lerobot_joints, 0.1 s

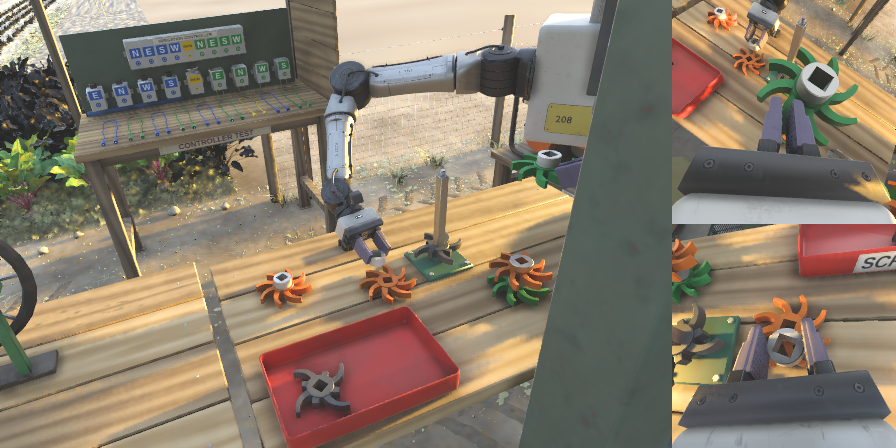R joints 81 76 -118 97 2 31 -117, 486 -380 872, 48 77 -43, 85 -53 0, 38. L joints 90 35 -86 108 127 -43 137, 456 -28 1110, -17 -85 -50, -98 20 0, 9. Torso joints 312. Base. Camera 1286 -17 1491, -74 -43 -52, -46 88 -7
{"right_j1.pos": 81.3, "right_j2.pos": 76.4, "right_j3.pos": -117.7, "right_j4.pos": 97.5, "right_j5.pos": 2.0, "right_j6.pos": 30.9, "right_j7.pos": -117.5, "right_grip.pos": 40, "left_j1.pos": 89.9, "left_j2.pos": 34.7, "left_j3.pos": -85.5, "left_j4.pos": 108.4, "left_j5.pos": 127.4, "left_j6.pos": -43.3, "left_j7.pos": 137.5, "left_grip.pos": 10, "t1.pos": 311.8, "forward.pos": 0.0, "left.pos": 0.0, "turn_left.pos": 0.0}

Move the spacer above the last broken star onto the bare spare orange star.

{"right_j1.pos": 78.7, "right_j2.pos": 72.0, "right_j3.pos": -115.7, "right_j4.pos": 96.2, "right_j5.pos": 3.9, "right_j6.pos": 28.5, "right_j7.pos": -118.7, "right_grip.pos": 30, "left_j1.pos": 89.8, "left_j2.pos": 34.7, "left_j3.pos": -85.5, "left_j4.pos": 108.4, "left_j5.pos": 127.5, "left_j6.pos": -43.2, "left_j7.pos": 137.5, "left_grip.pos": 0, "t1.pos": 311.9, "forward.pos": 0.1, "left.pos": 0.1, "turn_left.pos": 0.0}
